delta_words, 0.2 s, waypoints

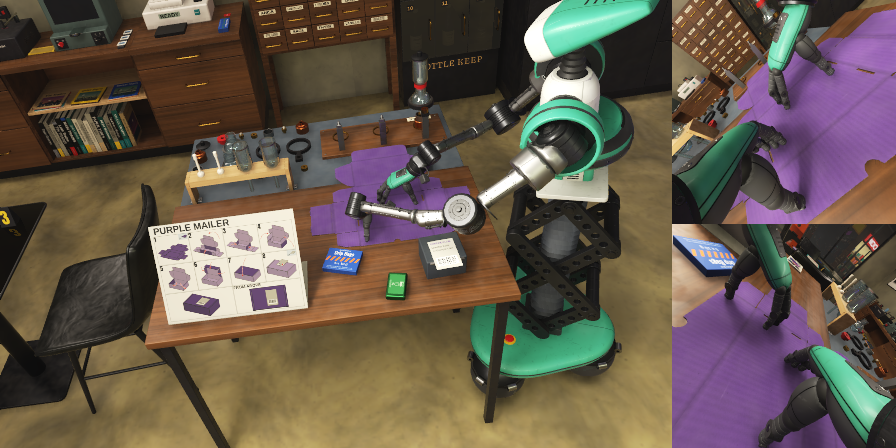R 61 1253 1447, -2 100 1, -100 -2 8, 96, tips 15 -12 123, 21 106 124, 3 107 125, -13 107 122, -28 104 102. L -51 1252 1332, 0 100 1, -6 1 -100, 79, tips 15 0 125, 21 -92 127, 4 -95 125, -13 -97 121, -28 -98 106. Base. Camera 2069, -8 67 73, 99 12 0

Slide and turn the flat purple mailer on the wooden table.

R right 1 down 4 away 1 tipright 1t500500500m501500501r500500500 L right 2 down 6 away 1 tipaway 0 close 2t500498500i500498499m500499500r500500500l500501501 B500500500
